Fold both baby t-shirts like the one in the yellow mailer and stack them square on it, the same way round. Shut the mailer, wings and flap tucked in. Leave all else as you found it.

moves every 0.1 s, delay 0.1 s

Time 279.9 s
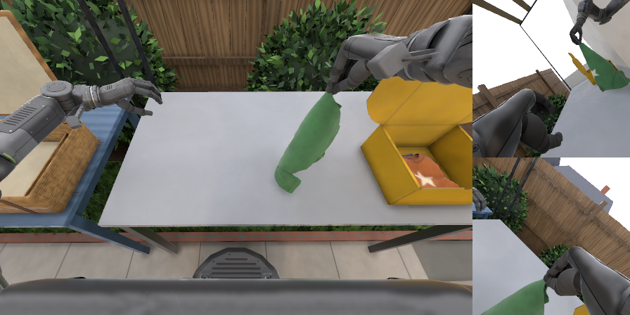C555 R550557335492595530475469592000t512544624i521547624m502550626r487547622l472549610e631538268 L434599370563574523430567474041t515482624i521425626m504425625r488425622l473423610e379572280 E500554

hold
hold
hold
hold
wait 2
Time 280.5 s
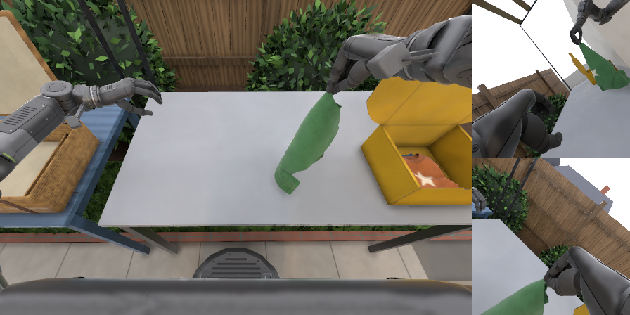C555 R550557335492595530475469592000t512544624i521547624m502550626r487547622l472549610e631538268 L434599370563574523430567474041t515482624i521425626m504425625r488425622l473423610e379572280 E500554

hold
hold
hold
hold
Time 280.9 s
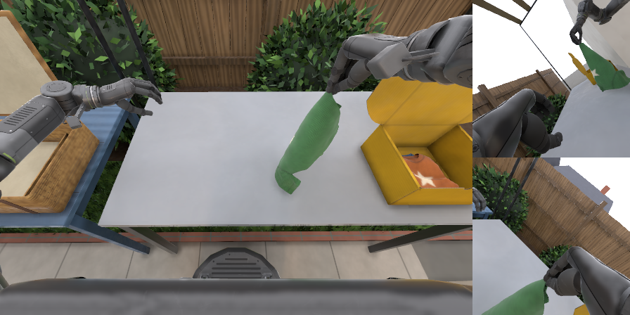C555 R550557335492595530475469592000t512544624i521547624m502550626r487547622l472549610e631538268 L434599370563574523430567474041t515482624i521425626m504425625r488425622l473423610e379572280 E500554

hold
hold
hold
hold
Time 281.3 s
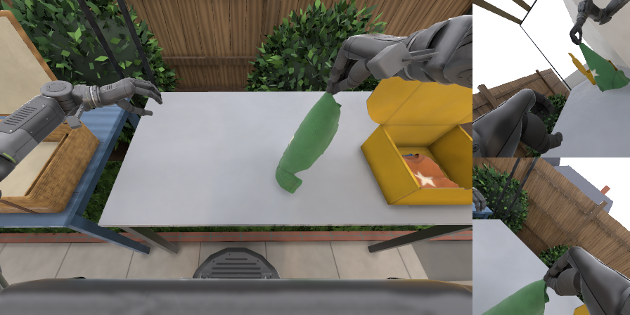C555 R550557335492595530475469592000t512544624i521547624m502550626r487547622l472549610e631538268 L434599370563574523430567474041t515482624i521425626m504425625r488425622l473423610e379572280 E500554

hold
hold
hold
hold
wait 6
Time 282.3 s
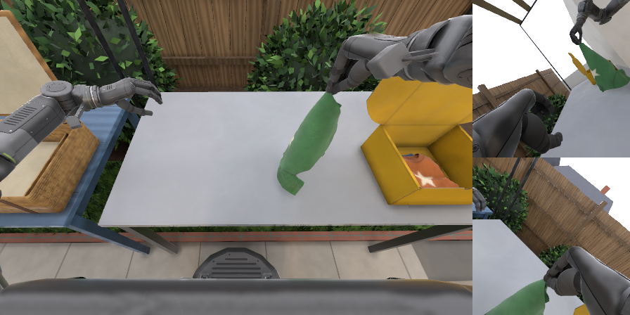C555 R550557335492595530475469592000t512544624i521547624m502550626r487547622l472549610e631538268 L434599370563574523430567474041t515482624i521425626m504425625r488425622l473423610e379572280 E500554

hold
hold
hold
hold
